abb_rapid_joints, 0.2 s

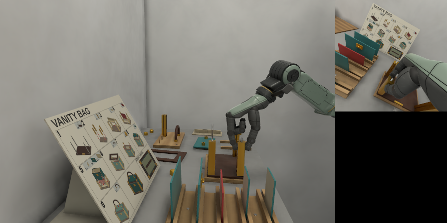R joints -69 -2 121 -13 -82 35, 268 438 122, -9 15 -99, 82 58 1, 7, tips 20 37 149, 22 72 151, 8 54 76, -13 51 67. Torso joints 728. Base. Camera -140 1135 373, 72 -67 -18, -68 -73 -1
MoveAbsJ [-69.4,-2.4,120.7,-13.4,-81.7,34.8], vmax, fine, tool0;
g_MoveTo 7.2;
Set_thumb [20.2,36.8,148.6];
Set_index [22.0,71.8,150.7];
Set_middle [8.1,54.4,75.7];
Set_ring [-13.5,51.3,67.2];
Set_torso [727.9];
Set_base [0.0,0.0,0.0];

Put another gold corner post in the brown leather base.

MoveAbsJ [-69.4,-2.6,120.3,-13.5,-81.0,35.0], vmax, fine, tool0;
g_MoveTo 0.0;
Set_thumb [22.4,52.1,144.4];
Set_index [24.2,55.6,145.4];
Set_middle [8.1,53.6,76.3];
Set_ring [-13.4,50.5,67.7];
Set_base [-0.3,0.0,0.0];
